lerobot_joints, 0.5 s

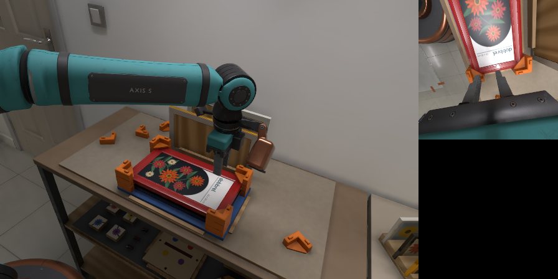R joints 48 5 90 0 84 44, 499 -484 191, -1 0 -100, 100 -4 -1, 33. Camera -10 -648 645, 76 31 -57, 42 -90 8
{"j1.pos": 47.8, "j2.pos": 5.4, "j3.pos": 90.4, "j4.pos": -0.2, "j5.pos": 84.3, "j6.pos": 44.5, "grip.pos": 30}

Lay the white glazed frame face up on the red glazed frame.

{"j1.pos": 37.6, "j2.pos": 11.9, "j3.pos": 77.8, "j4.pos": 0.7, "j5.pos": 89.6, "j6.pos": 54.6, "grip.pos": 30}
